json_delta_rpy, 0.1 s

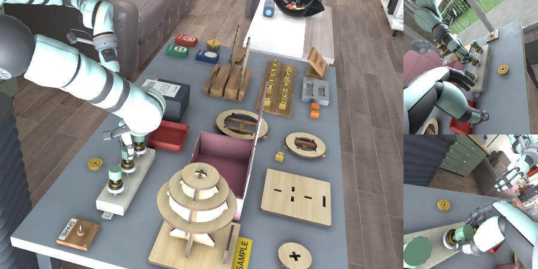R 503 -87 102, 1 0 -100, -36 93 0, 34, tips 13 16 104, 20 63 105, 6 63 105. L 433 101 149, 0 0 -100, -51 86 0, 52, tips 13 -7 105, 20 -72 105, 5 -72 105. Camera 604 -873 732, 7 81 -58, 99 -2 10

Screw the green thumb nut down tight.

{"right": {"position": {"x": 0.0, "y": -0.3, "z": -0.5}, "rotation": {"roll": 0.1, "pitch": -0.1, "yaw": 10.2}, "grip": 0.40, "thumb": {"thumb_x": -0.5, "thumb_y": 2.6, "thumb_z": -0.5}, "index": {"index_x": 0.0, "index_y": -2.5, "index_z": 0.0}, "middle": {"middle_x": 0.0, "middle_y": -2.0, "middle_z": 0.0}}}
